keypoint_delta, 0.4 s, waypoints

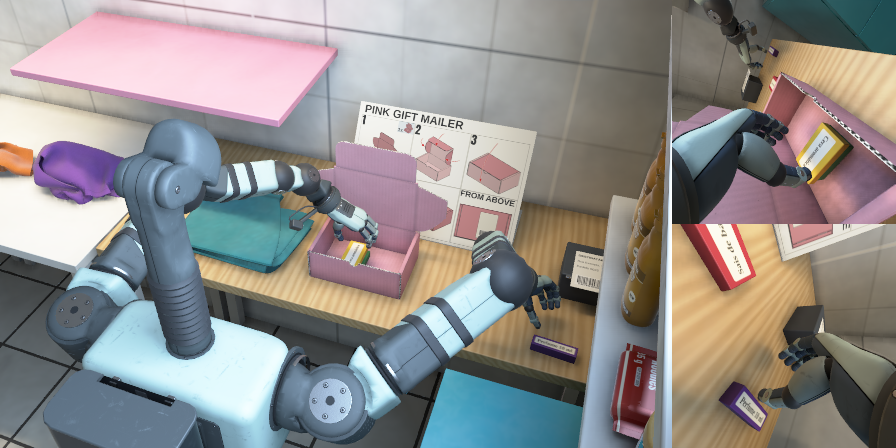R 395 1065 937, 38 87 -30, 52 7 85, 48, tips 13 9 105, 18 70 105, 4 70 105, -11 70 102. L 15 1038 1145, 11 97 22, -94 3 35, 55, tips 13 -6 104, 17 -73 106, 3 -73 105, -11 -73 102. Base. Camera 1920, -2 65 76, 100 3 0

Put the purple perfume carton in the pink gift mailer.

R495486489495483473512490471t500500500i500500500m500500500r500500500 L497488506505510454498500494t500494500i500504500m500505500r500505500 B500500500
